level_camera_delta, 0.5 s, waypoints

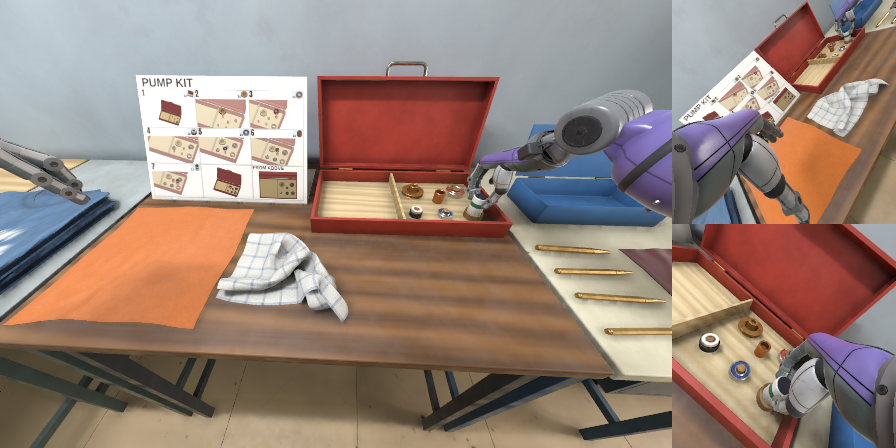R 329 294 421, 0 100 0, -13 0 99, 23, tips 15 27 124, 24 65 125, 6 66 125, -10 43 56. L -356 159 185, 0 100 0, -47 0 -89, 96, tips 15 12 123, 21 -106 124, 4 -106 125, -13 -107 122. Base. Head 3 41. Camera 1154, 0 66 75, 100 0 0

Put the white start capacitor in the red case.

R499505500500500500485t501514496i499494498m500494497r500500500 L500500500 B500500500
